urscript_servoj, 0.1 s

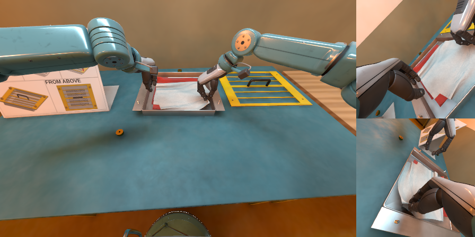R joints 112 32 -98 78 113 -63 -32, 595 -122 47, -4 -13 -99, 28 95 -14, 0, tips 14 38 125, 20 51 126, 4 50 125. L joints 118 36 -96 109 61 -70 70, 594 103 108, 12 -2 -99, -98 16 -13, 21, tips 15 -28 124, 21 -63 126, 4 -64 125. Torso joints 190. Base. Head 0 50. Camera 197 0 378, 64 0 -77, 0 -100 0
servoj([1.9540, 0.5640, -1.7128, 1.3664, 1.9674, -1.0947, -0.5656]) # right
rq_move(255) # right
set_thumb([0.014, 0.038, 0.125]) # right
set_index([0.020, 0.051, 0.126]) # right
set_middle([0.004, 0.050, 0.125]) # right
servoj([2.0579, 0.6338, -1.6713, 1.9041, 1.0580, -1.2260, 1.2304]) # left
rq_move(200) # left
set_thumb([0.015, -0.028, 0.124]) # left
set_index([0.021, -0.063, 0.126]) # left
set_middle([0.004, -0.064, 0.125]) # left
set_torso([0.190])
set_base([0.000, 0.000, 0.0000])
set_head([0.0004, 0.8715])

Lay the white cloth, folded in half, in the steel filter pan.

servoj([1.9502, 0.5630, -1.7136, 1.3638, 1.9674, -1.0929, -0.5681]) # right
rq_move(254) # right
set_thumb([0.017, 0.060, 0.117]) # right
set_index([0.020, 0.037, 0.120]) # right
set_middle([0.005, 0.044, 0.122]) # right
servoj([2.0285, 0.5425, -1.7168, 1.9414, 0.9879, -1.2987, 1.4145]) # left
rq_move(212) # left
set_thumb([0.015, -0.029, 0.124]) # left
set_index([0.020, -0.063, 0.126]) # left
set_middle([0.004, -0.063, 0.125]) # left
set_torso([0.191])
set_head([-0.0024, 0.8717])
